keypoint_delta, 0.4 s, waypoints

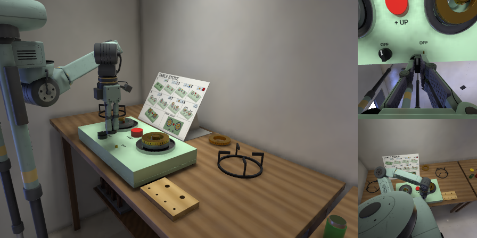R -237 292 808, 0 100 1, 61 1 -79, 11. Base. Camera 445, 1 31 95, 100 -3 0

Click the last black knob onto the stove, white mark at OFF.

R502525478508500488496500506 B500500500
